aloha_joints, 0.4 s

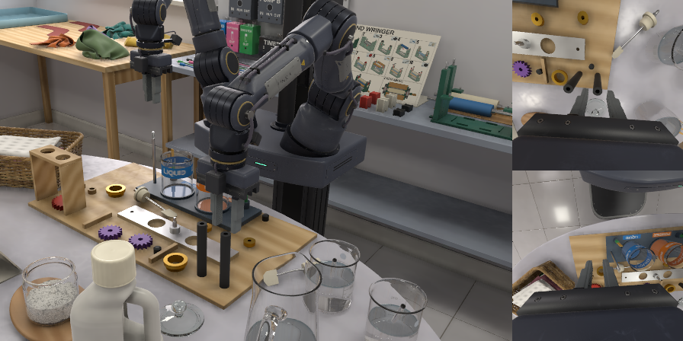R joints -9 1 4 121 -22 64 24, 326 -202 971, 0 0 -100, 0 100 0, 19. L joints 4 47 1 64 -22 69 4, 601 277 885, 0 0 -100, 0 100 0, 34. Torso joints 461. Base. Camera 1292 822 1385, -75 -52 -41, -59 81 5
[0.076, 0.827, 0.010, 1.109, -0.382, 1.206, 0.069, 0.31, -0.157, 0.021, 0.071, 2.109, -0.377, 1.122, 0.416, 0.17, 0.461, 0.000, 0.000, 0.000]

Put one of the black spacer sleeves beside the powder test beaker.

[0.084, 0.850, 0.007, 1.117, -0.384, 1.173, 0.071, 0.31, -0.158, 0.022, 0.072, 2.109, -0.377, 1.122, 0.416, 0.17, 0.461, 0.000, 0.000, 0.000]
